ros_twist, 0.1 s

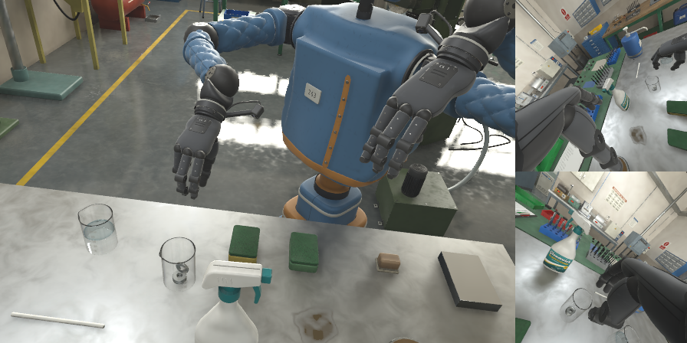R 627 97 209, 23 13 -96, 83 49 27, 40, tips 17 18 124, 26 75 125, 6 74 125, -13 41 64. L 455 388 399, 0 0 -100, -100 0 0, 96, tips 17 13 122, 29 -106 123, 6 -107 125, -18 -107 121. Camera 954 616 698, -55 -59 -59, -76 64 8

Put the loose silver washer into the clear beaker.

right_twist: {linear: {x: -0.049, y: -0.030, z: 0.006}, angular: {x: 0.00, y: 0.00, z: 0.00}}
right_gripper: {position: 0.042}
right_thumb: {thumb_x: 0.000, thumb_y: 0.000, thumb_z: 0.000}
right_index: {index_x: 0.000, index_y: 0.000, index_z: 0.000}
right_middle: {middle_x: 0.000, middle_y: 0.000, middle_z: 0.000}
right_ring: {ring_x: 0.000, ring_y: 0.000, ring_z: 0.000}
left_twist: {linear: {x: 0.000, y: 0.000, z: 0.000}, angular: {x: 0.00, y: 0.00, z: 0.00}}
left_gripper: {position: 0.096}
left_thumb: {thumb_x: 0.000, thumb_y: 0.000, thumb_z: 0.000}
left_index: {index_x: 0.000, index_y: 0.000, index_z: 0.000}
left_middle: {middle_x: 0.000, middle_y: 0.000, middle_z: 0.000}
left_ring: {ring_x: 0.000, ring_y: 0.000, ring_z: 0.000}
